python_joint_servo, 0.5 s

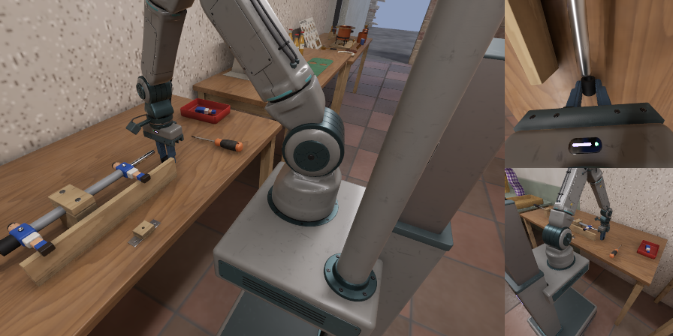R joints -11 32 -17 119 18 30 73, 495 -22 18, 0 0 -100, 100 -2 0, 24. Torso joints 493. Base. Camera -29 470 490, 35 -73 -59, -89 -45 3
arm.servo_j([-0.195, 0.566, -0.295, 2.081, 0.309, 0.531, 1.268])
arm.gripper.move(0.024)
torso.move(0.493)
base.move(0.000, 0.000, 0.000)

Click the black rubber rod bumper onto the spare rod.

arm.servo_j([-0.282, 0.461, -0.351, 2.059, 0.250, 0.657, 1.358])
arm.gripper.move(0.018)
